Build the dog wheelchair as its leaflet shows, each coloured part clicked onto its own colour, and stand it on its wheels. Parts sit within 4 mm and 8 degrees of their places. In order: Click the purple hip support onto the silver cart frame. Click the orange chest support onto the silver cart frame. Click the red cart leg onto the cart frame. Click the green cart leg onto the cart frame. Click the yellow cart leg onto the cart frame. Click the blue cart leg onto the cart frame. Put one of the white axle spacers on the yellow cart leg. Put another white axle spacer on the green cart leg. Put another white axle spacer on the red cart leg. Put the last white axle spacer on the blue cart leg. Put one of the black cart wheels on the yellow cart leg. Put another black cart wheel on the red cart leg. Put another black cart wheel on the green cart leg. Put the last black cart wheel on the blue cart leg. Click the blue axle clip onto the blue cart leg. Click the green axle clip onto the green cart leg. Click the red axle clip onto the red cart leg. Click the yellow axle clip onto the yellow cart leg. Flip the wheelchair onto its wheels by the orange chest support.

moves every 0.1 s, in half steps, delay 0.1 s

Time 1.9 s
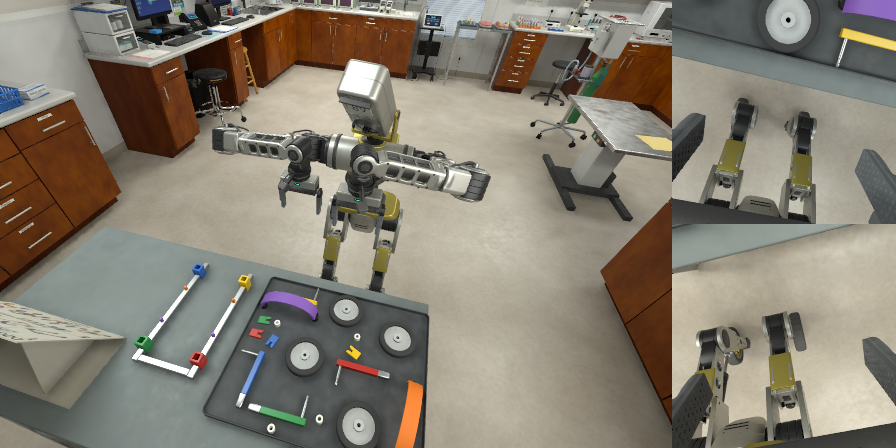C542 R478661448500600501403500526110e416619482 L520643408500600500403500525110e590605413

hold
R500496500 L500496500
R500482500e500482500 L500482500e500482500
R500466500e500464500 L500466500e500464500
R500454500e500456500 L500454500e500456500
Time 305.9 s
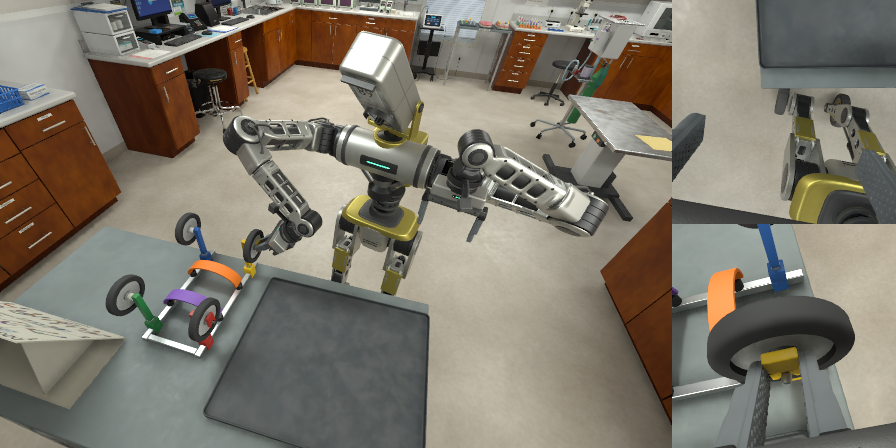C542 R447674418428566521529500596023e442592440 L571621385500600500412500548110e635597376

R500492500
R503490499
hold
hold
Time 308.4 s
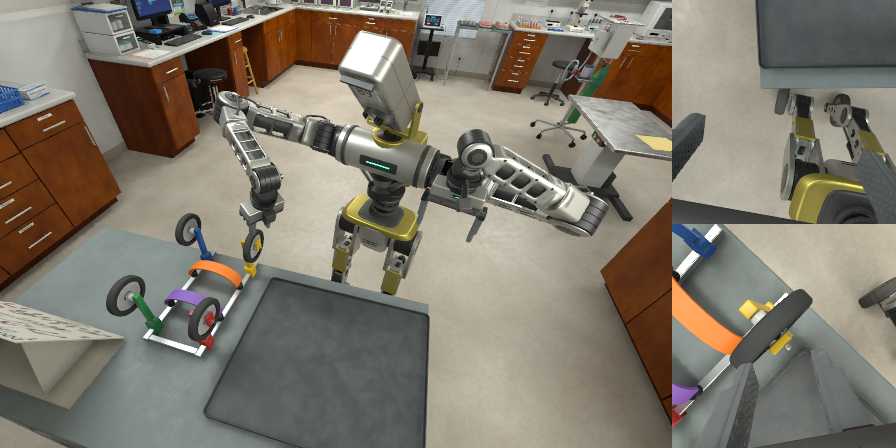C542 R449653417487598517582500558040e427589473 L571621385500600500412500548110e635597376

R482470498476544468500
R487476499481532474500
R491482499489518484500
R497490501494508494500
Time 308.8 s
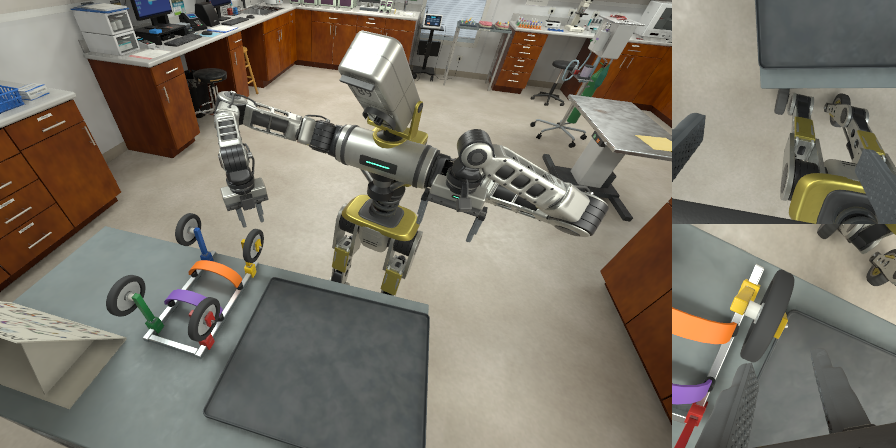C542 R446648417510599503592490537040e423593485 L571621385500600500412500548110e635597376

hold
R500500500500500500500
hold
hold
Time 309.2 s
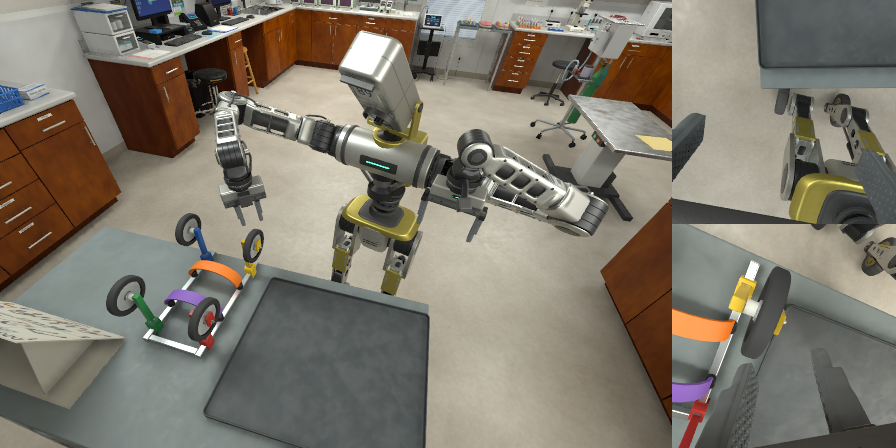C542 R446647417511599502593489536040e423593486 L571621385500600500412500548110e635597376

B500500493
B500500480
B500500465
L497500501 B500500453
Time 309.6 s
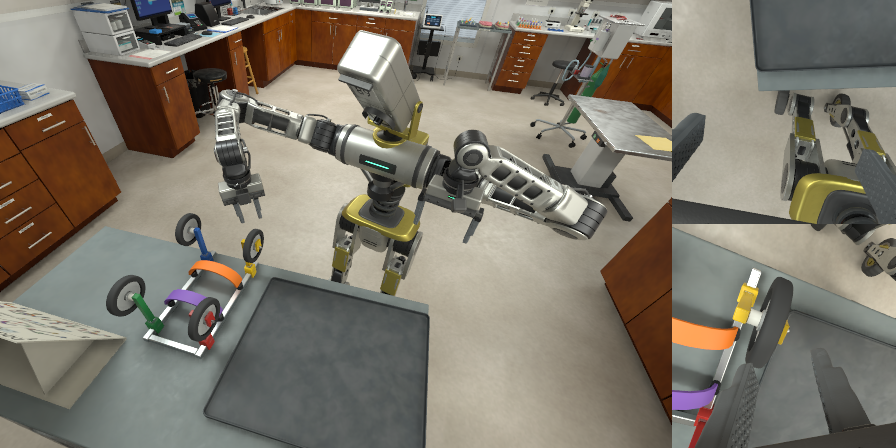C542 R443647423511599502595489530040e424593493 L566621384500600500415500552110e630597371

R499502502 B500500443
R499500502 B500500435
R499500502 B500500429
R499500502500502500500 B500500426
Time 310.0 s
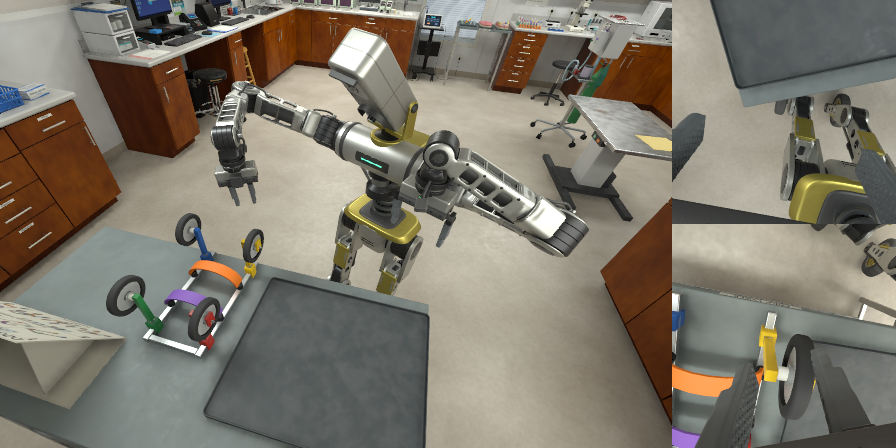C542 R435647444511599500599489512040e431594517 L548621382500600500426500568110e609597358

B500500427
B500500431
L500500500 B500500437
B500500446
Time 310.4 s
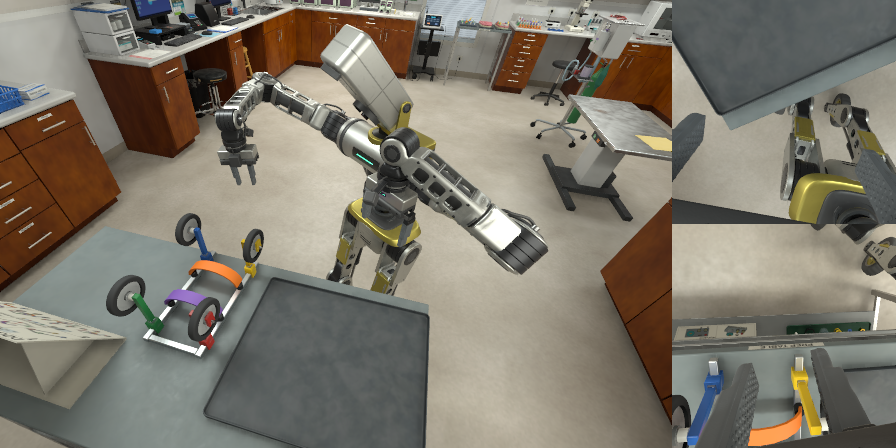C542 R432648469510599497599489490040e443594541 L529621385500600500442500582110e583597348

B500500457
R501500498 B500500470
B500500484
R500500496500498500500 L503500499
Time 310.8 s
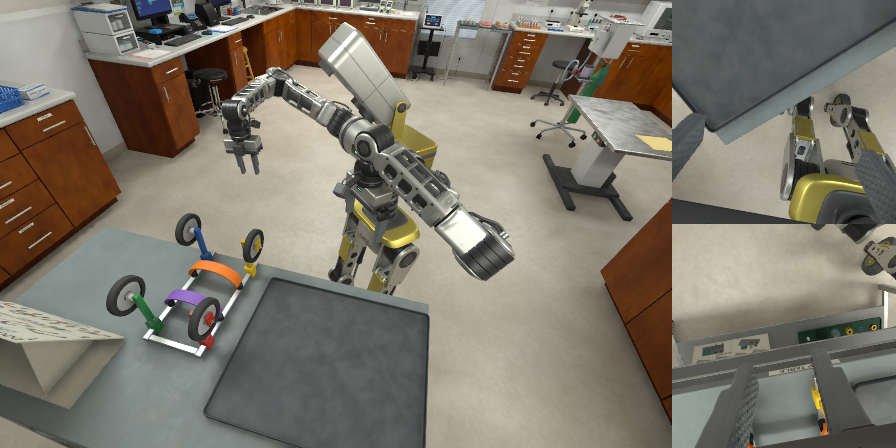C542 R432648481510599496597489480040e450594551 L521621387500600500451500587110e571597345

hold
L501500498
hold
hold
R499506494495506497500
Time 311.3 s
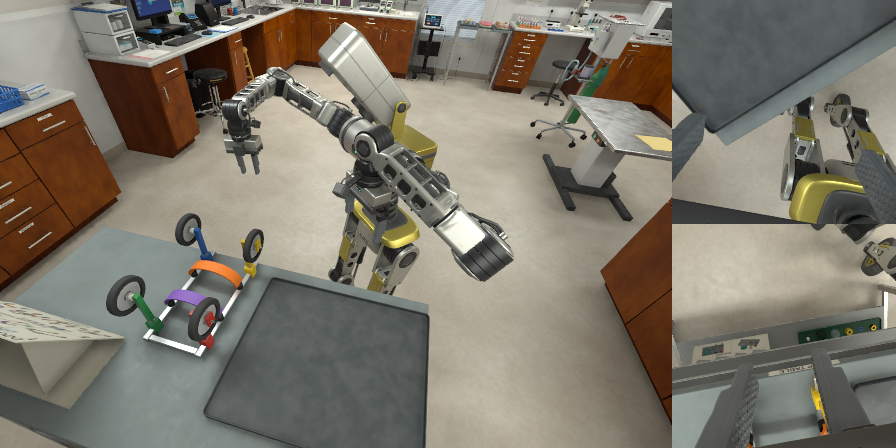C542 R432648480510599496598489481040e450594551 L521621387500600500451500587110e571597345

R498512484488512492500
R495524471476522485500
R493536455466530478500
R488544445460538477500
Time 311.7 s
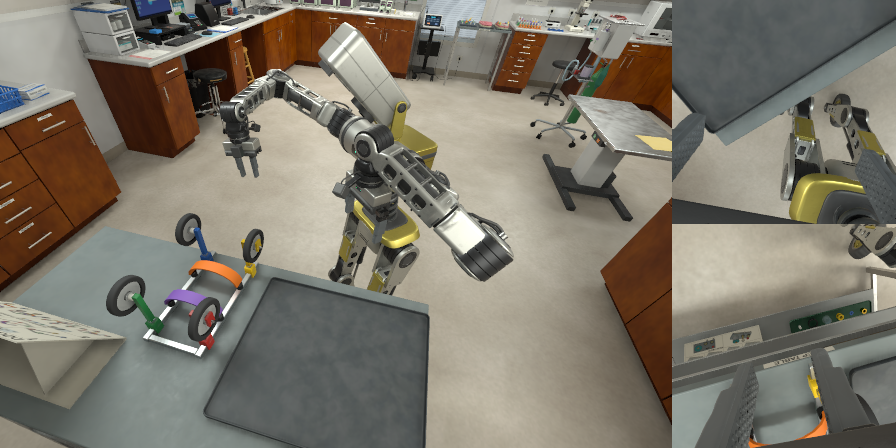C542 R432651475517597482593478471040e449598552 L521621387500600500451500587110e571597345

R485546438457542475500
R485546435454544472500
R484546433452544471500
R481544433454544472500
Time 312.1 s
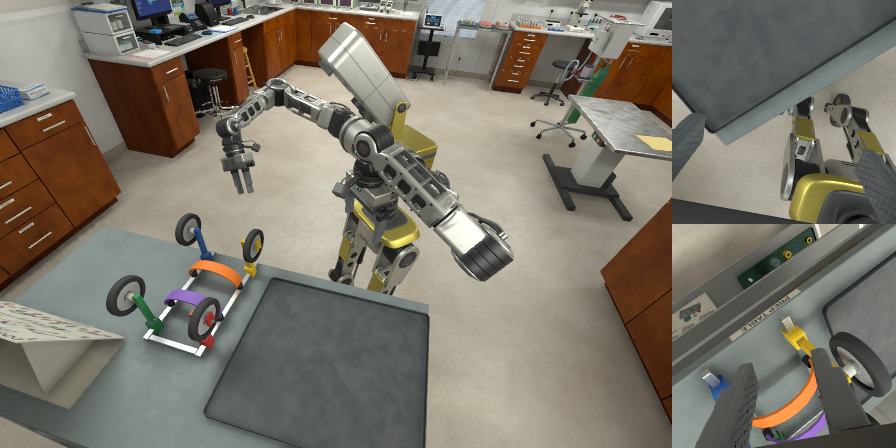C542 R428661462523581446574449456040e449608555 L521621387500600500451500587110e571597345

R480544435454544472500
R480544435454544472500
R477544435454544472500
R475542436454542472500e498580482
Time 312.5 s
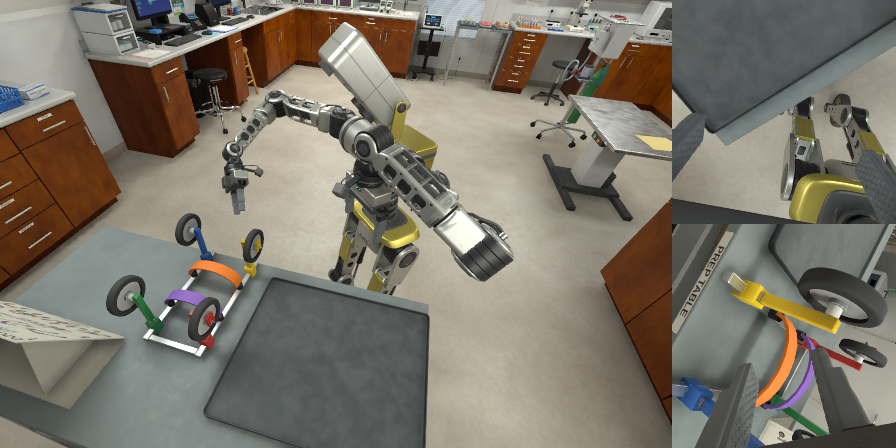C542 R424671447515553416546421459040e448621553 L521621387500600500451500587110e571597345

R474542440455542473500e504594476
R474544440457542475500e516612472
R473544442459542476500e530628465
R473544442460540477500e546638454
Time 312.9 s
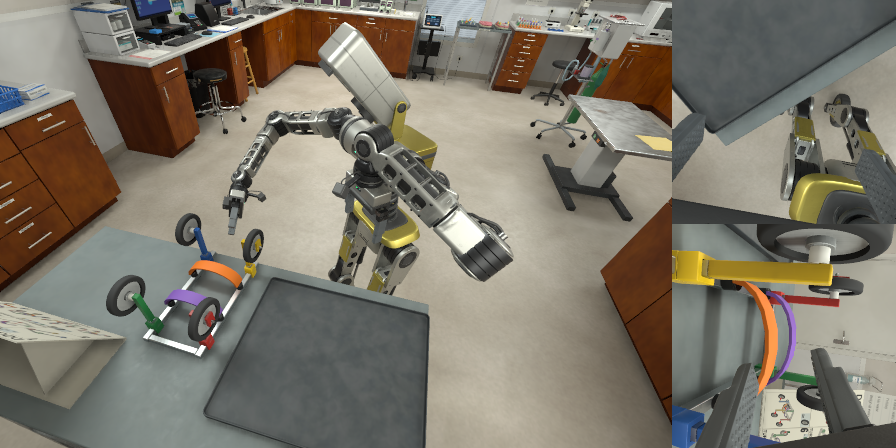C542 R418681434494522403518404478040e451644547 L521621387500600500451500587110e571597345

R471544441462538478500e558636440
R477538452470528483500e551602440
R484526466484516492500
R491512480
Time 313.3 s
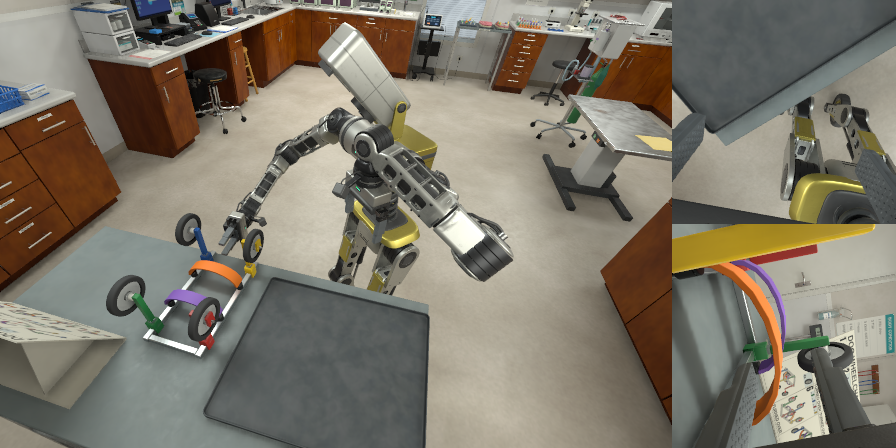C542 R413690423473501404500400499040e460665535 L521621387500600500451500587110e571597345

R499504490498502499500
hold
hold
R499498487
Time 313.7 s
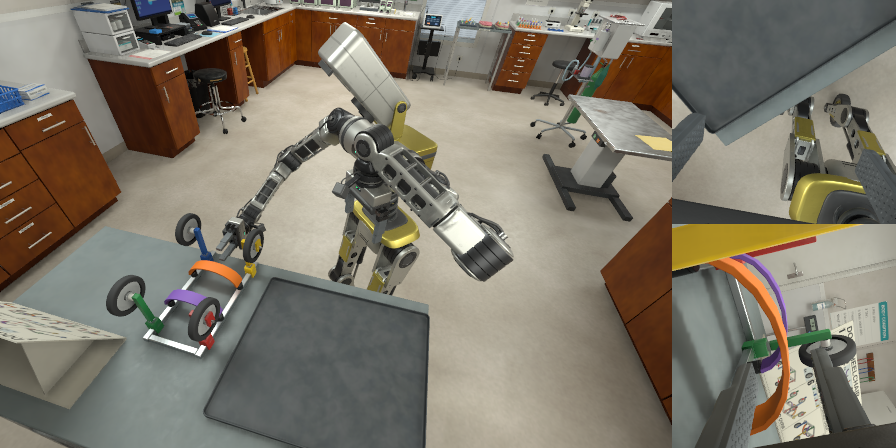C542 R412691422471500404500400500040e460666534 L521621387500600500451500587110e571597345

R494498472
R489500457500498500500
R488500449
R485498445
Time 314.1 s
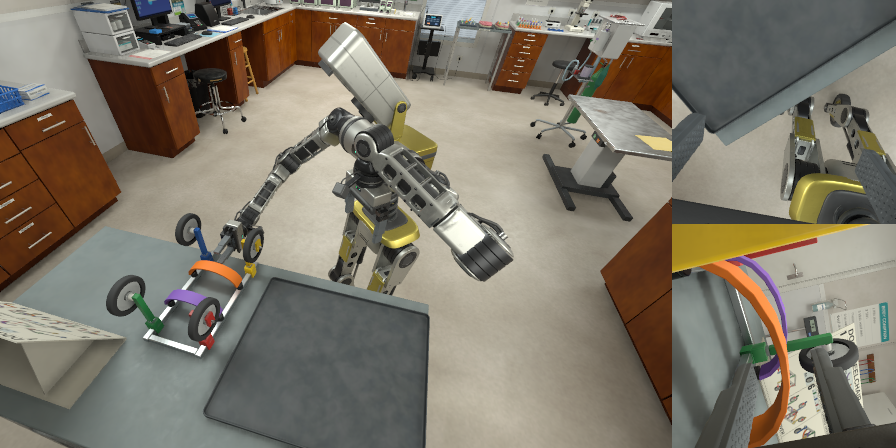C542 R411691415472500404500400500040e458666526 L521621387500600500451500587110e571597345

R485500450
R489500462
R493500474
R496502488
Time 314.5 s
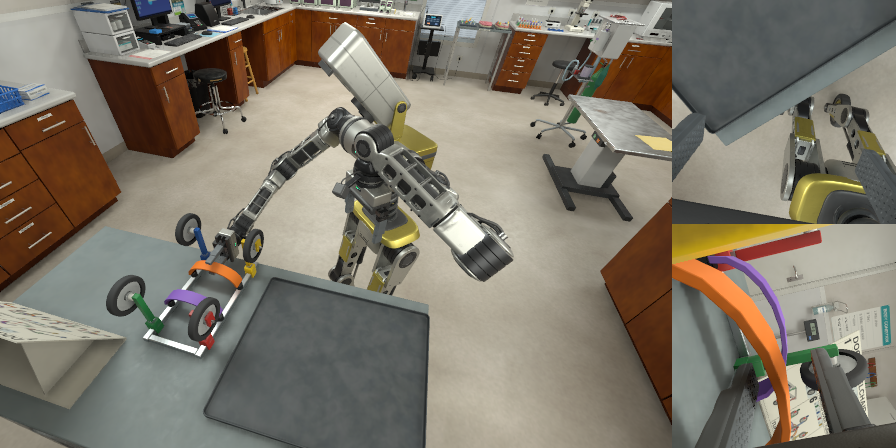C542 R408690405472500404500400500040e457665516 L521621387500600500451500587110e571597345

hold
R500500500
R500498500500500500460
hold
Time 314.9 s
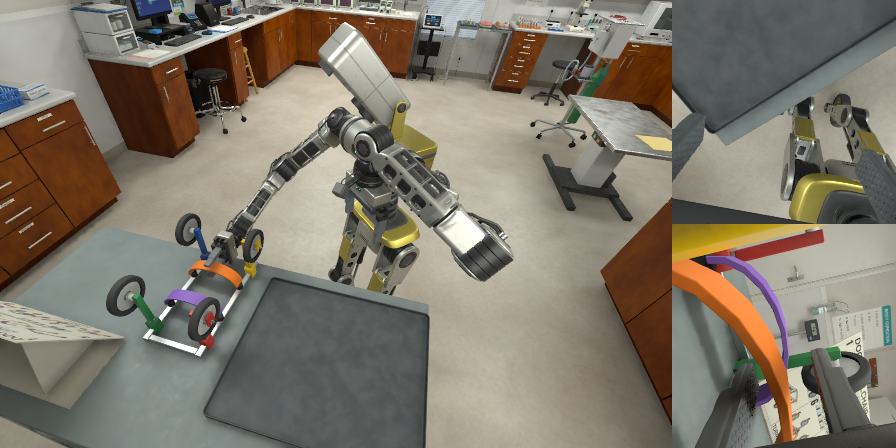C542 R408690404472500404500400500040e457665516 L521621387500600500451500587110e571597345

hold
R500498500
hold
hold
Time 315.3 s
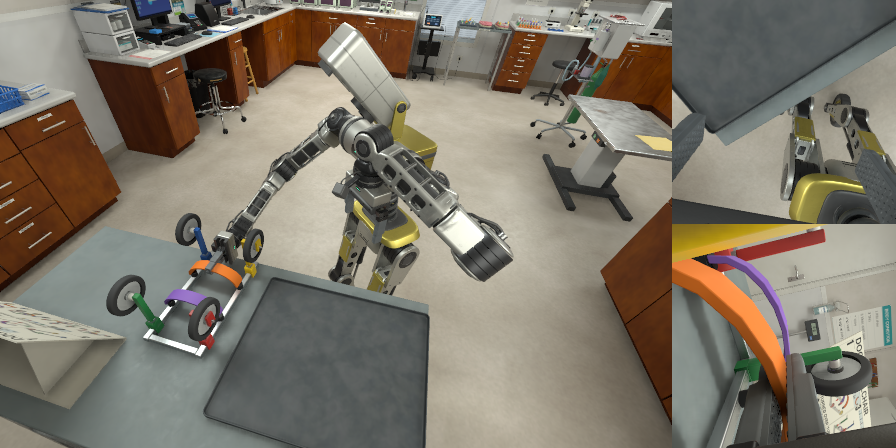C542 R408691404472500404500400500006e457665516 L521621387500600500451500587110e571597345

hold
hold
hold
R500494500
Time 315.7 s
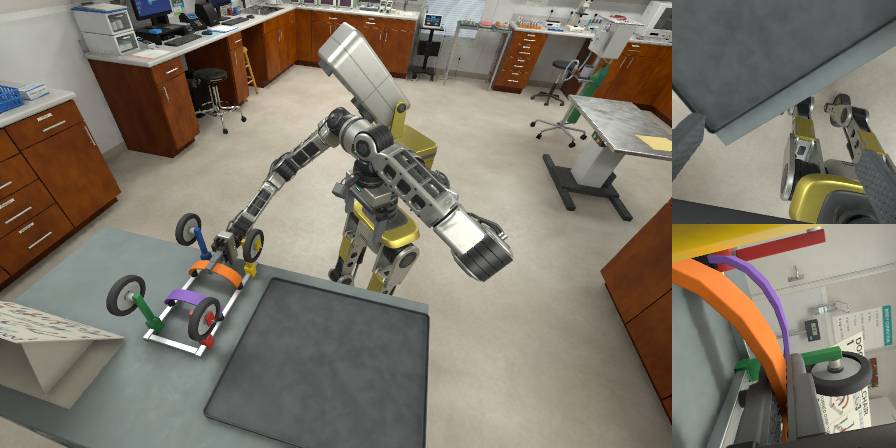C542 R408691404472500404500400500006e457665516 L521621387500600500451500587110e571597345

hold
hold
R500496500
hold
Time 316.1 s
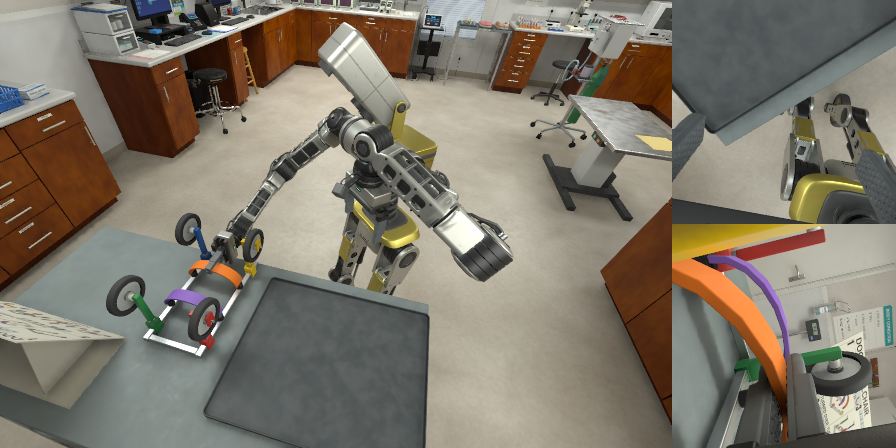C542 R408691404472501404500400500006e456665516 L521621387500600500451500587110e571597345

hold
R500490500
R500480500
R500464500
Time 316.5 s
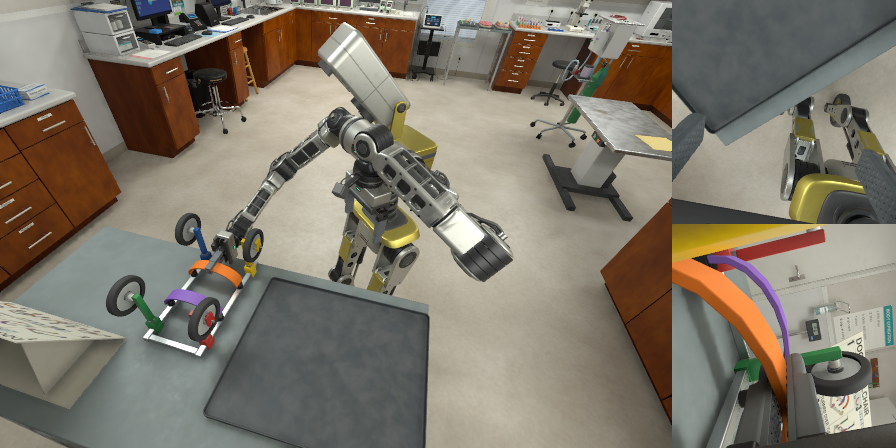C542 R408690404472501404499400499006e456665517 L521621387500600500451500587110e571597345

R501452498496500500500
R503448499488500490500
R502456501484500478500
R501462498482500465500
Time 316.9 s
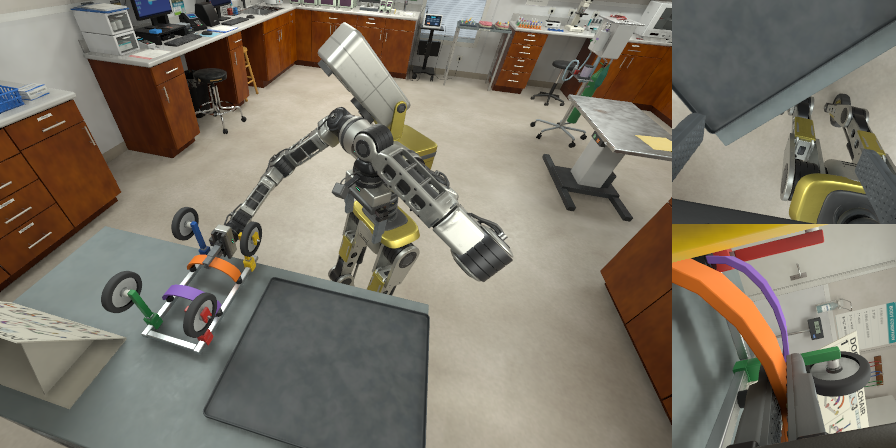C542 R408682404472501404492400501007e454662520 L521621387500600500451500587110e571597345

R501468498483500456500
R502472497481500452500
R502476497479498451500
R504480498478500453500
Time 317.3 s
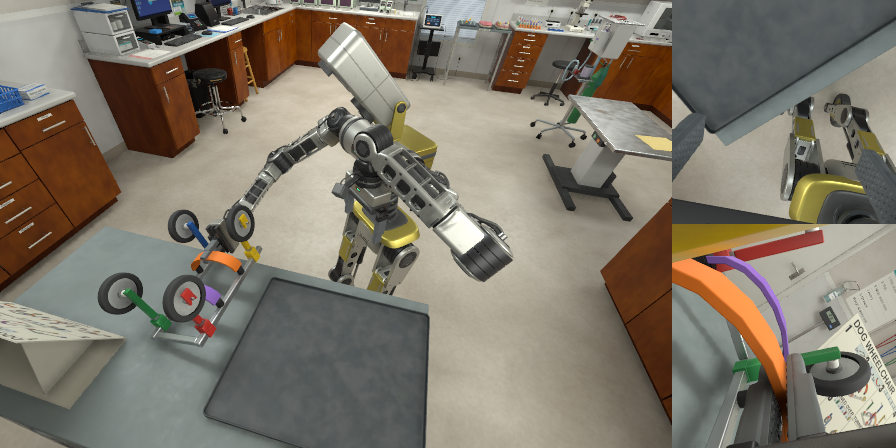C542 R408676403472501404454412512007e452659521 L521621387500600500451500587110e571597345

R503484499480500454500
R504488498481500452500
R502486497482500450500
R503484495482500450500
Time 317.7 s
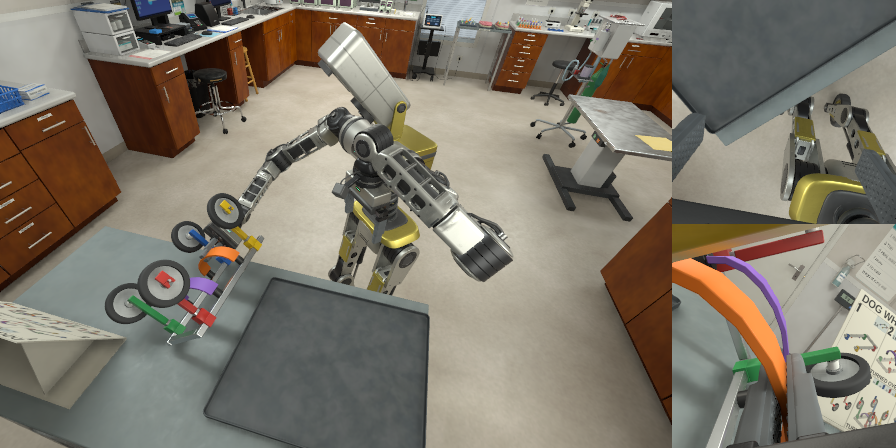C542 R408674403472500404428434521007e451658521 L521621387500600500451500587110e571597345

R503484495479500451500
R504484493479500451500
R506484494481498452500
R505482496481498452500
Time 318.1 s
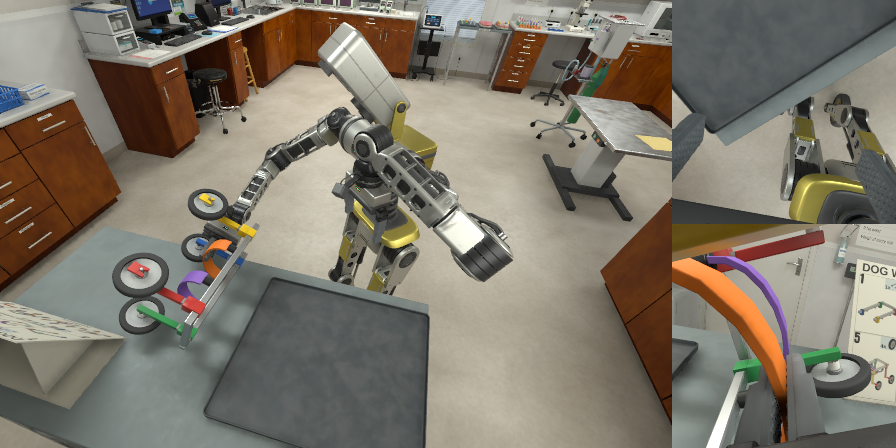C542 R409672402472500404408470527007e449656520 L521621387500600500451500587110e571597345

R502484497482500450500
R503484495480500449500
R506484494479500451500e492488497
R506482494481500452500e492488497
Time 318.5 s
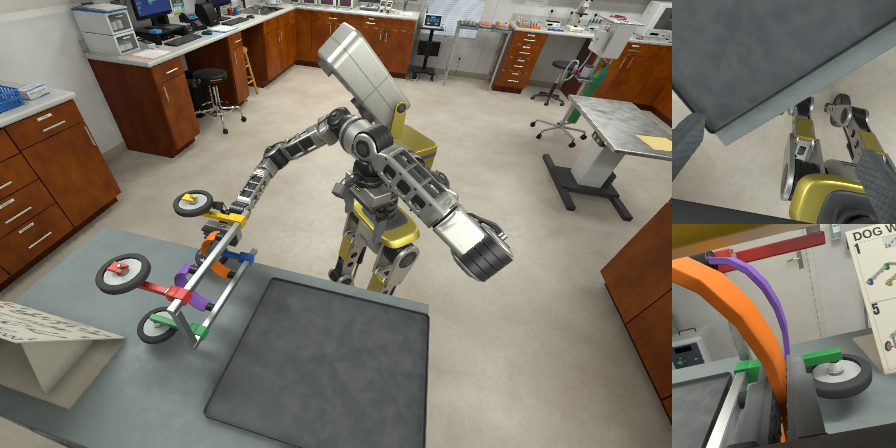C542 R409670401472500404405511528006e448654520 L521621387500600500451500587110e571597345

R503484495482498450500e494490498
R503484495482498450500e497492498
R505486496481500452500e497494498
R505486496479500451500e497494498
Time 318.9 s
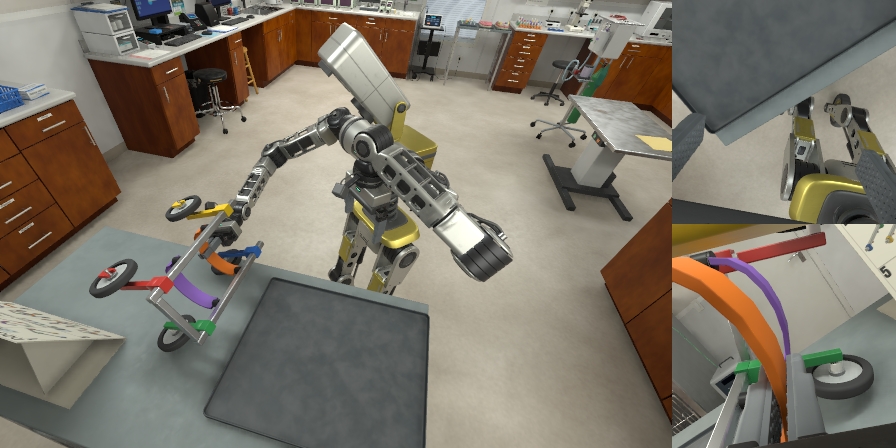C542 R410668399472500404416549524006e447652519 L521621387500600500451500587110e571597345

R505492496480500449500e496494495
R503496495482500450500e495490497
R505504496482498450500
R504508498482498450500
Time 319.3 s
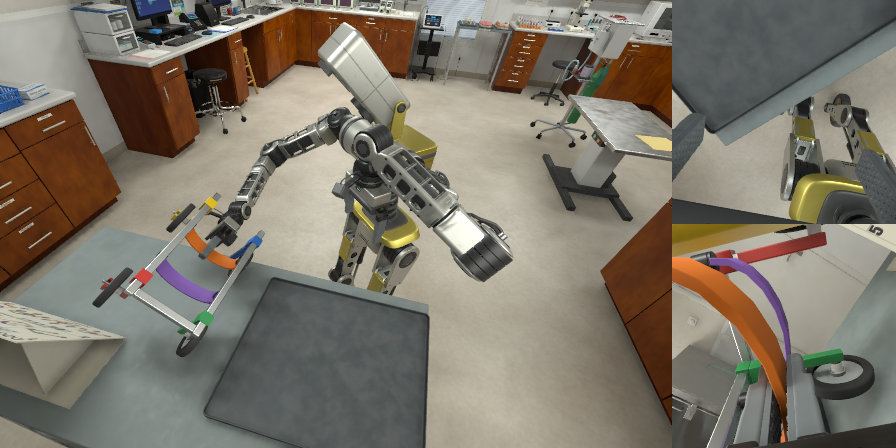C542 R411668398472500404443580517007e446650518 L521621387500600500451500587110e571597345

R504512498482500450500
R504518498481500452500
R503522499483500456500
R502518501485500464500
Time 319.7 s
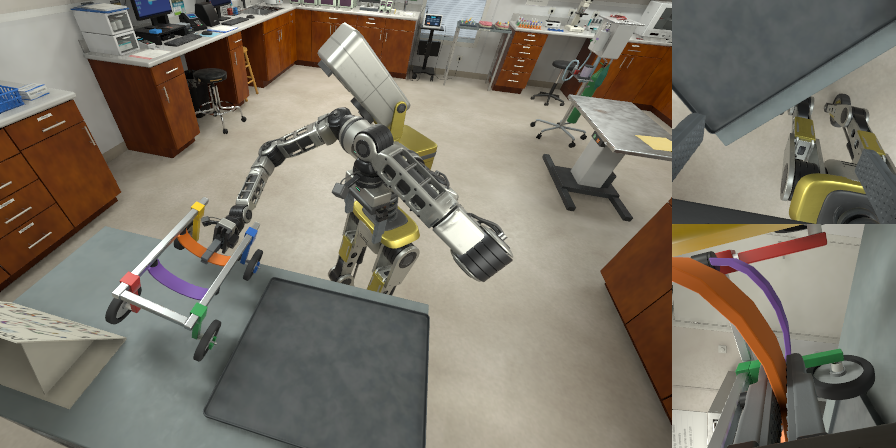C542 R411673398472500404477597506007e445649516 L521621387500600500451500587110e571597345

R502512501487500472500
R503508499491500480500
R501504498493500486500
R500500500493500493500
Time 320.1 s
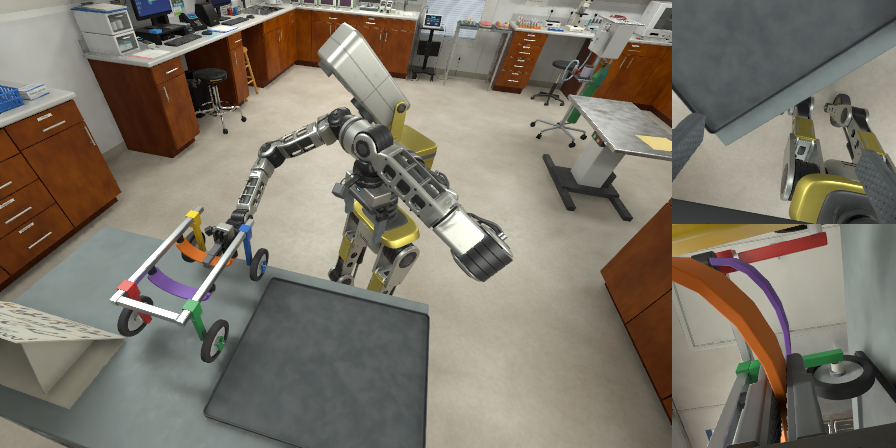C542 R411676398472501404498600502007e445650515 L521621387500600500451500587110e571597345

hold
hold
hold
hold
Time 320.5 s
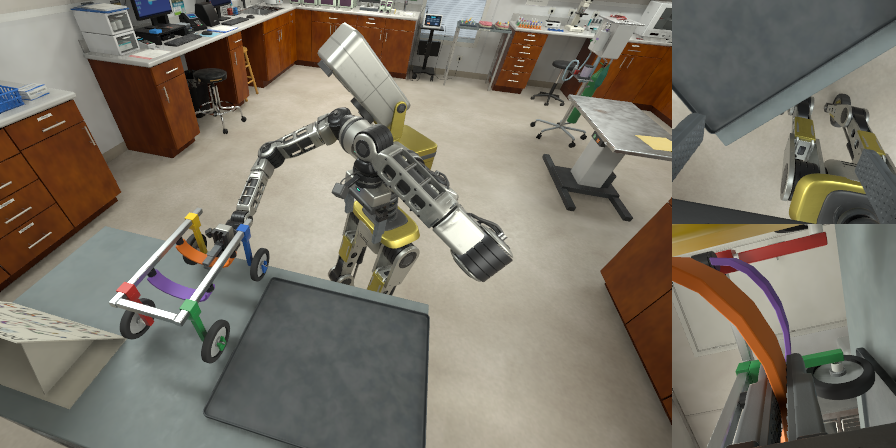C542 R411677398472500404500600500007e445650515 L521621387500600500451500587110e571597345

hold
R503494502
R503494502494500501500
hold
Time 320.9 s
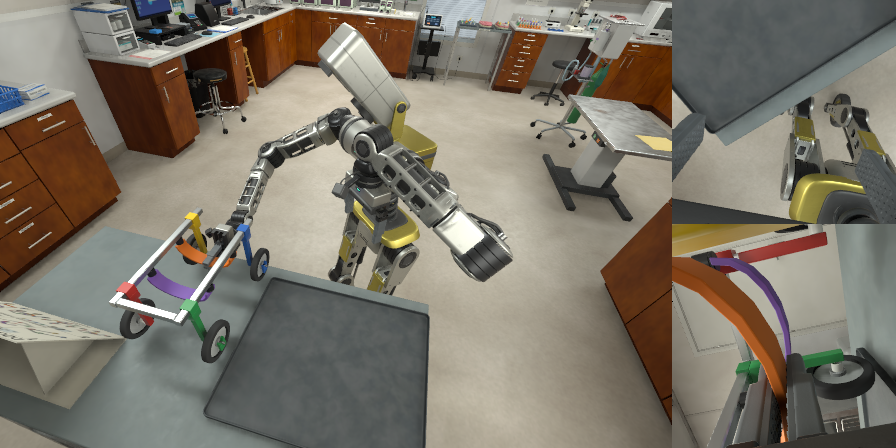C542 R411677398472500404500600500007e445650515 L521621387500600500451500587110e571597345

hold
R503492499
hold
hold
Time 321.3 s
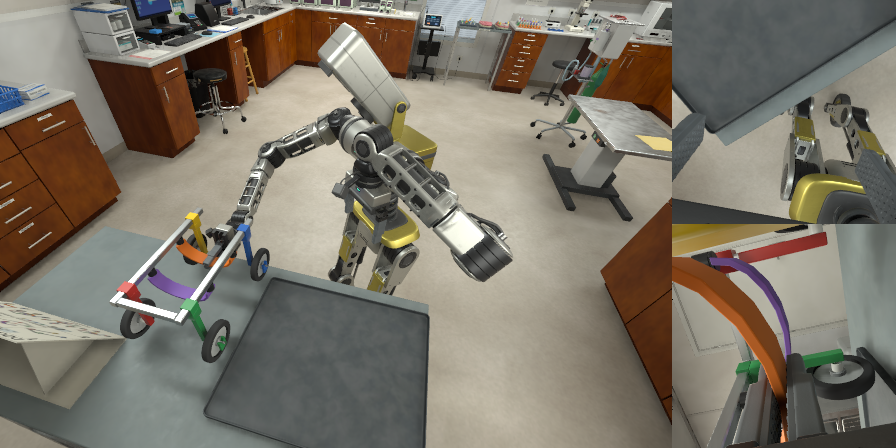C542 R411677398472500404500600500007e445650515 L521621387500600500451500587110e571597345

hold
R502508501
R502522501
R503532499
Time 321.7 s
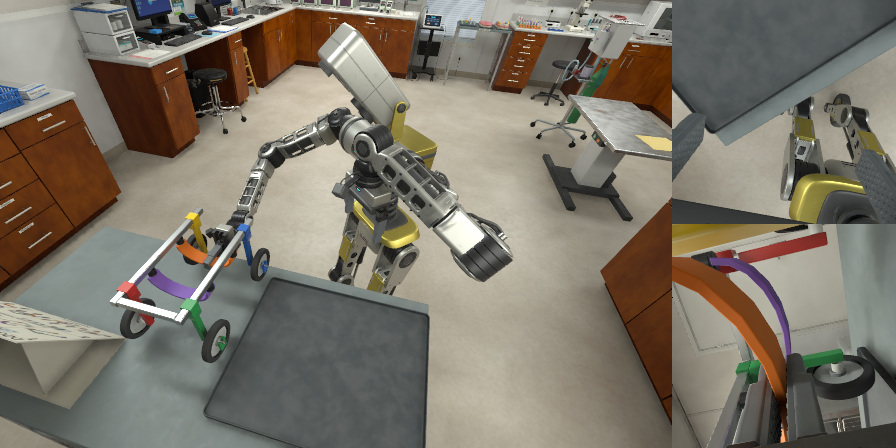C542 R411679398472500404500600500007e446651514 L521621387500600500451500587110e571597345

R500528500
R502522501
R502512501
R502502501
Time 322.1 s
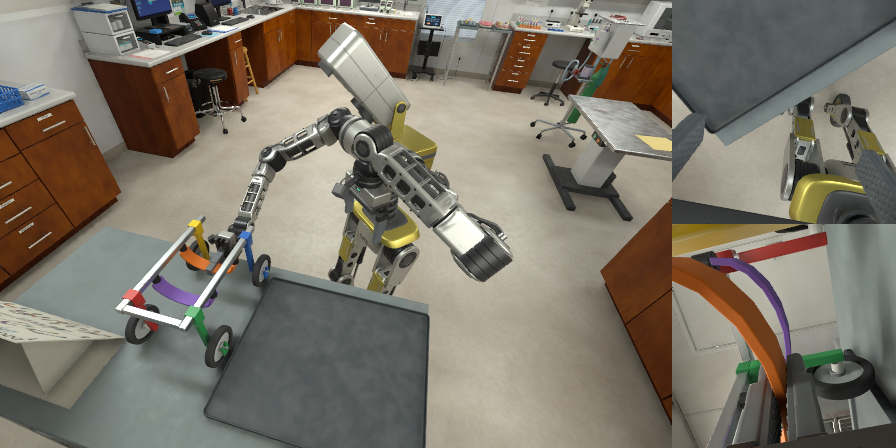C542 R411685398472500404500600500007e447652512 L521621387500600500451500587110e571597345

R503500499500500500526
hold
hold
hold
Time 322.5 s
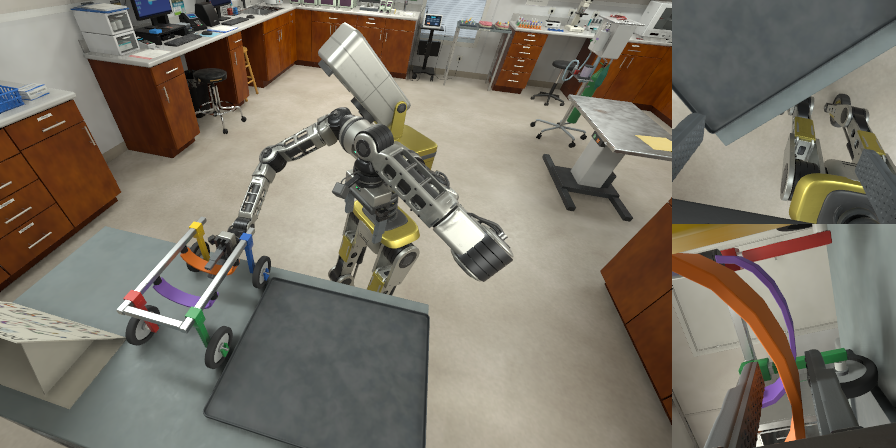C542 R412685398472500404500600500033e447652512 L521621387500600500451500587110e571597345

hold
hold
hold
hold
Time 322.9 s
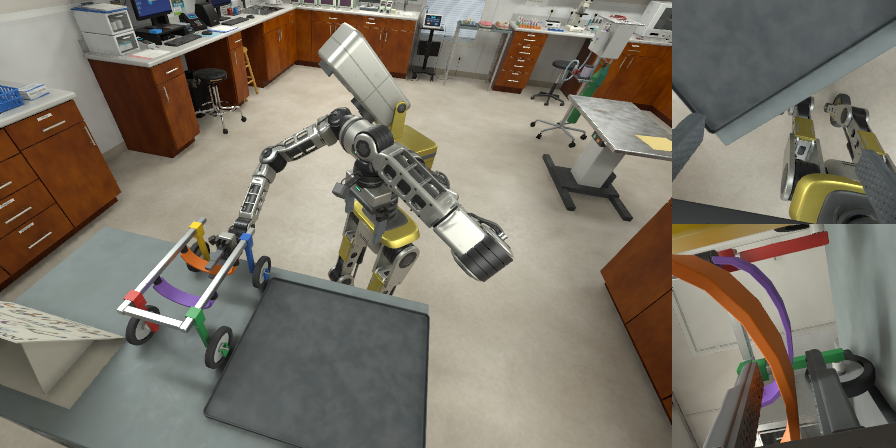C542 R412686398472500404500600500033e447652512 L521621387500600500451500587110e571597345

hold
R497504501
hold
hold
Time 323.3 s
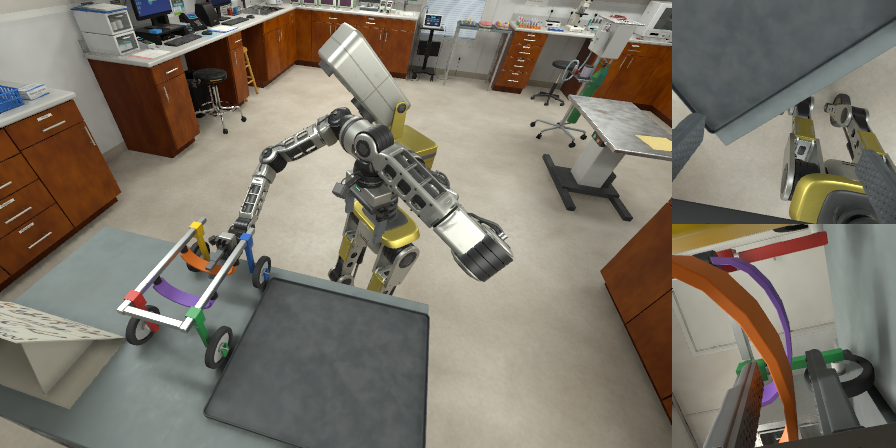C542 R411686398472500404500600500033e447652511 L521621387500600500451500587110e571597345

hold
hold
R504500512
R507500526
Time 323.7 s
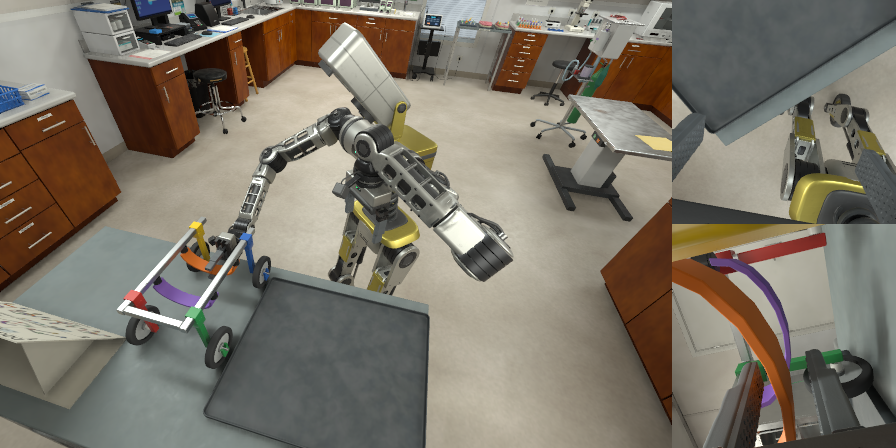C542 R411686398472500404500600500033e447652512 L521621387500600500451500587110e571597345

R510500540
R513500546e500494548
R515500555e500492555
R518500561e505492563
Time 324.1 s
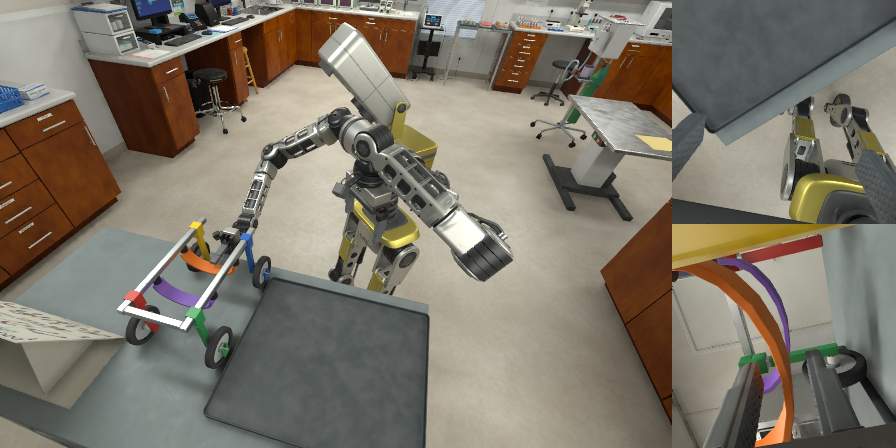C542 R414686407472500404500600500033e447652523 L521621387500600500451500587110e571597345

R520500572e508488569
R523496579
R522488583
R522480583
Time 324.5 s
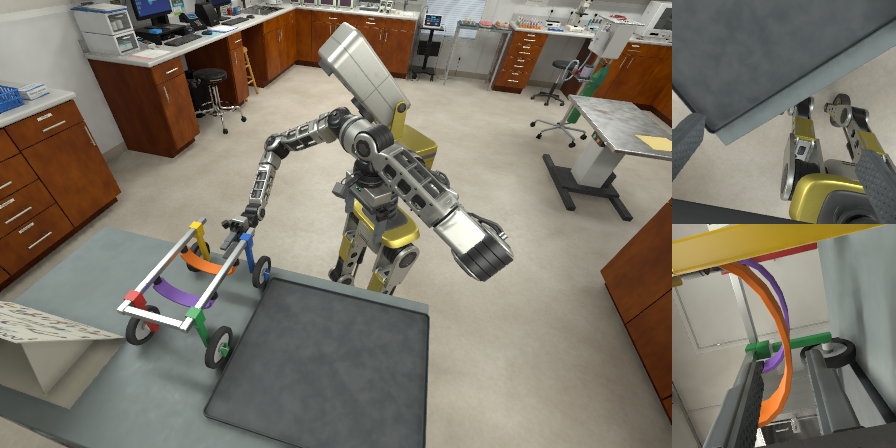C542 R418686423472500404500600500033e449648539 L521621387500600500451500587110e571597345

R522472581
R522472573
R516478556
R511486535
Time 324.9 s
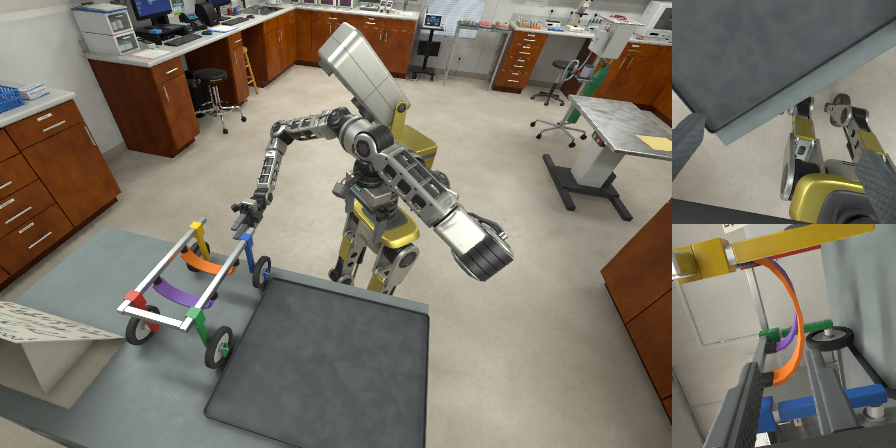C542 R423680440472500404500600500033e454641553 L521621387500600500451500587110e571597345

R504494517
R502498504
hold
hold
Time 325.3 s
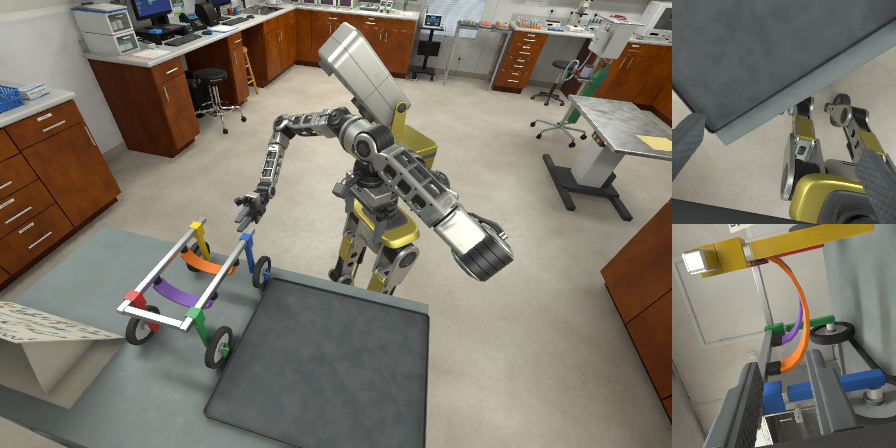C542 R424679444472500404500600500033e454640555 L521621387500600500451500587110e571597345

hold
hold
hold
hold
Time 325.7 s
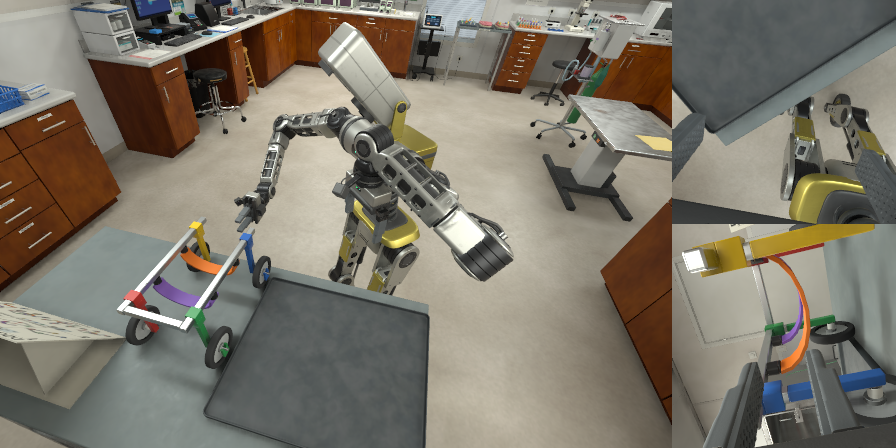C542 R424679444472500404500600500033e454640555 L521621387500600500451500587110e571597345

hold
hold
hold
hold
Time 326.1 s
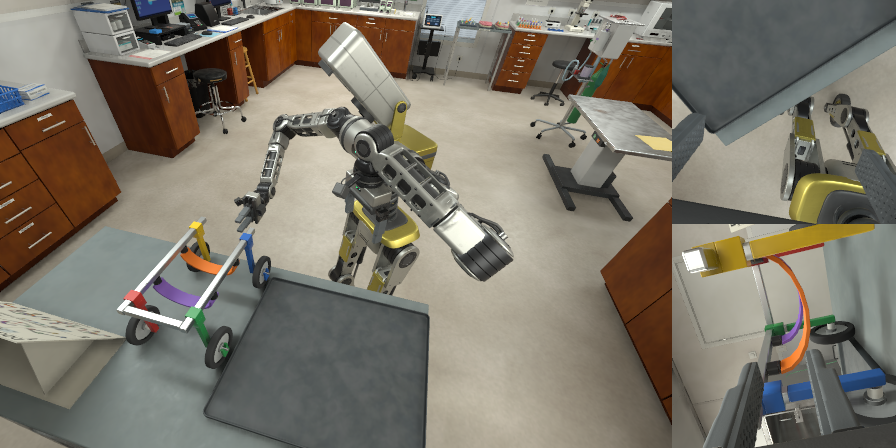C542 R424679444472500404500600500033e454640555 L521621387500600500451500587110e571597345

done
